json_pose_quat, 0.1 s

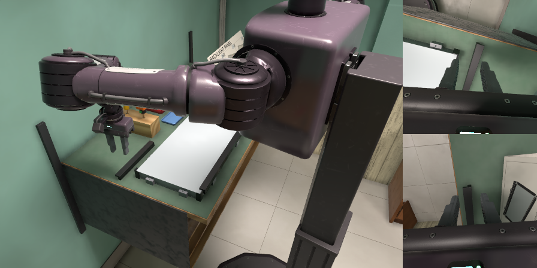R 326 -472 111, 0 0 -100, 99 17 0, 35. L 524 163 141, 0 1 -100, 95 33 0, 35. Base. Camera -133 623 755, 47 -66 -59, -82 -57 -1
{"right": {"position": [0.326, -0.472, 0.111], "rotation": [0.001, -0.646, -0.763, 0.001], "gripper": 0.035}, "left": {"position": [0.524, 0.163, 0.141], "rotation": [0.002, -0.580, -0.815, -0.002], "gripper": 0.035}, "base": [0.000, 0.000, 0.000]}

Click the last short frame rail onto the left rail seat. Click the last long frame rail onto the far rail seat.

{"right": {"position": [0.333, -0.525, 0.111], "rotation": [-0.001, -0.646, -0.763, 0.002]}, "left": {"position": [0.537, 0.134, 0.139], "rotation": [0.003, -0.601, -0.799, -0.002]}}
